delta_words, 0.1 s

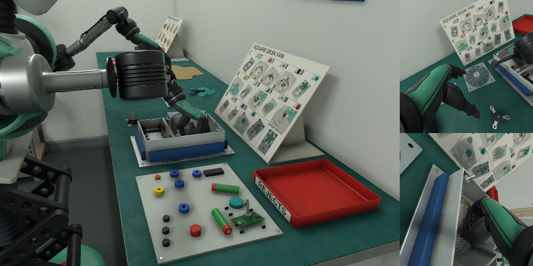R -11 427 848, -5 93 -38, 100 1 -10, 2, tips 18 34 106, 18 58 108, 6 44 70, -9 40 62, -21 40 56. L -167 263 1103, 6 95 -30, -98 0 -22, 96, tips 15 12 123, 21 -106 124, 4 -106 125, -12 -107 122, -28 -104 102. Base. Camera 433, 1 42 91, 100 -2 0

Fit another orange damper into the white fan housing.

R up 13 near 1 close 2t500501499i500498499m500500499r500500500l500500500 L right 0 B500500500
